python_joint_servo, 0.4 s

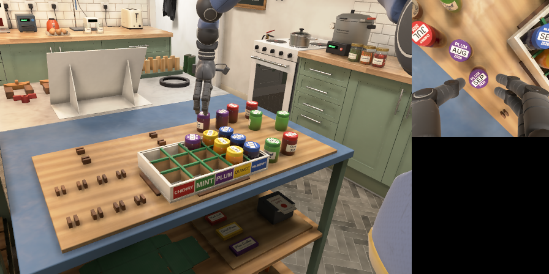R joints 2 119 -49 93 -41 26 15, 377 -955 118, 1 1 -100, 23 97 1, 63, tips 0 -43 176, 15 42 178, -15 42 177. Torso joints 710. Base. Camera 424 172 525, -5 -90 -43, -100 3 5
arm.servo_j([0.035, 2.073, -0.863, 1.628, -0.720, 0.460, 0.262])
arm.gripper.move(0.063)
arm.move_thumb(0.000, -0.043, 0.176)
arm.move_index(0.015, 0.042, 0.178)
arm.move_middle(-0.015, 0.042, 0.177)
torso.move(0.710)
base.move(0.000, 0.000, 0.000)

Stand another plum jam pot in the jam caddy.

arm.servo_j([0.033, 2.071, -0.866, 1.622, -0.717, 0.455, 0.258])
arm.gripper.move(0.064)
arm.move_thumb(0.000, -0.044, 0.176)
arm.move_index(0.015, 0.043, 0.178)
arm.move_middle(-0.015, 0.043, 0.177)
